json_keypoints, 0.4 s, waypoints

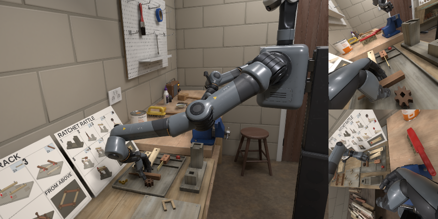R 367 31 210, -60 74 -29, 64 23 -73, 23, tips 17 27 123, 25 67 125, 6 67 124, -14 67 121. L 523 414 -14, -24 -12 -96, -24 97 -7, 26, tips 17 -26 124, 25 -68 125, 6 -68 124, -13 -40 67. Base. Camera -35 1103 538, 52 -81 -28, -85 -53 -5
{"right": {"points": [438.6, -58.7, 245.1, 352.6, 25.7, 225.9, 380.5, 35.7, 194.2], "thumb": [17.1, 27.0, 123.4], "index": [25.3, 66.7, 124.5], "middle": [5.6, 66.9, 124.4], "ring": [-14.4, 67.0, 121.1]}, "left": {"points": [551.4, 429.0, 101.5, 517.2, 436.3, -15.5, 528.1, 392.0, -12.5], "thumb": [17.0, -26.0, 123.8], "index": [25.5, -68.3, 124.6], "middle": [5.6, -68.1, 124.5], "ring": [-13.1, -40.3, 66.7]}, "base": [0.0, 0.0, 0.000]}

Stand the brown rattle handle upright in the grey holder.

{"right": {"points": [437.6, -59.3, 246.2, 352.2, 25.4, 226.2, 380.0, 35.2, 194.9], "thumb": [17.1, 27.7, 123.4], "index": [25.0, 67.0, 124.6], "middle": [5.6, 67.0, 124.4], "ring": [-14.8, 67.6, 121.2]}, "left": {"points": [552.2, 429.1, 101.1, 518.7, 429.9, -15.3, 526.5, 398.1, -13.1], "thumb": [17.0, -32.3, 123.8], "index": [25.3, -61.2, 124.7], "middle": [5.6, -60.8, 124.5], "ring": [-13.1, -40.5, 66.9]}, "base": [0.5, 0.0, 0.000]}
